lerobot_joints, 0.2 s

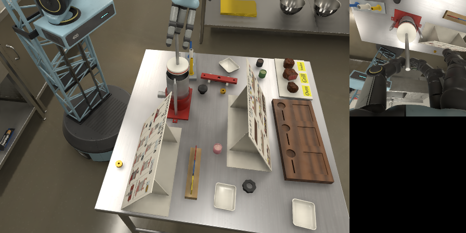R joints -27 26 -25 91 2 77 58, 677 54 461, -19 -16 -97, 57 -82 2, 7, tips 0 -17 175, 30 95 176, 0 13 177, -30 95 176. Torso joints 567. Base. Camera 1127 -638 1024, -33 48 -81, 84 54 -2
{"j1.pos": -26.5, "j2.pos": 25.6, "j3.pos": -24.8, "j4.pos": 91.1, "j5.pos": 1.9, "j6.pos": 77.2, "j7.pos": 57.7, "grip.pos": 4, "thumb_x.pos": 0.0, "thumb_y.pos": -16.8, "thumb_z.pos": 174.8, "index_x.pos": 30.3, "index_y.pos": 95.0, "index_z.pos": 176.0, "middle_x.pos": 0.0, "middle_y.pos": 13.3, "middle_z.pos": 177.4, "ring_x.pos": -30.3, "ring_y.pos": 95.1, "ring_z.pos": 176.5, "t1.pos": 566.5, "forward.pos": 0.0, "left.pos": 0.0, "turn_left.pos": 0.0}

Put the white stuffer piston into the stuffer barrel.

{"j1.pos": -26.6, "j2.pos": 26.0, "j3.pos": -24.7, "j4.pos": 92.5, "j5.pos": 1.9, "j6.pos": 75.0, "j7.pos": 58.0, "grip.pos": 0, "thumb_x.pos": 0.0, "thumb_y.pos": 7.5, "thumb_z.pos": 162.7, "index_x.pos": 30.3, "index_y.pos": 94.9, "index_z.pos": 176.1, "middle_x.pos": 0.0, "middle_y.pos": -24.0, "middle_z.pos": 155.1, "ring_x.pos": -30.3, "ring_y.pos": 95.0, "ring_z.pos": 176.5, "t1.pos": 566.8, "forward.pos": 0.0, "left.pos": 0.0, "turn_left.pos": 0.0}
